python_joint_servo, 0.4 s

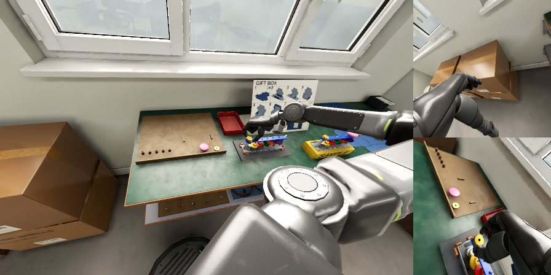R joints 72 128 -89 116 116 -30 -30, 252 -554 107, 0 0 -100, 100 6 0, 17, tips 15 24 125, 15 69 126, 6 43 74, -10 40 66, -22 39 59. L joints 111 66 -84 128 72 -83 63, 450 241 249, 0 0 -100, -100 0 0, 96, tips 15 12 123, 21 -106 124, 4 -106 125, -13 -107 122, -28 -104 102. Torso joints 195. Base. Head -46 41. Camera 121 -61 558, 42 -54 -73, -71 -70 10
right.servo_j([1.251, 2.230, -1.560, 2.029, 2.020, -0.525, -0.529])
right.gripper.move(0.017)
right.move_thumb(0.015, 0.024, 0.125)
right.move_index(0.015, 0.069, 0.126)
right.move_middle(0.006, 0.043, 0.074)
right.move_ring(-0.010, 0.040, 0.066)
right.move_little(-0.022, 0.039, 0.059)
left.servo_j([1.936, 1.154, -1.462, 2.238, 1.262, -1.457, 1.093])
left.gripper.move(0.096)
left.move_thumb(0.015, 0.012, 0.123)
left.move_index(0.021, -0.106, 0.124)
left.move_middle(0.004, -0.106, 0.125)
left.move_ring(-0.013, -0.107, 0.122)
left.move_little(-0.028, -0.104, 0.102)
torso.move(0.195)
base.move(0.000, 0.000, 0.000)
head.move(-0.798, 0.721)

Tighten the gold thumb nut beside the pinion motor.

right.servo_j([1.521, 2.093, -1.634, 1.778, 2.250, -1.034, -1.245])
right.move_index(0.015, 0.070, 0.126)
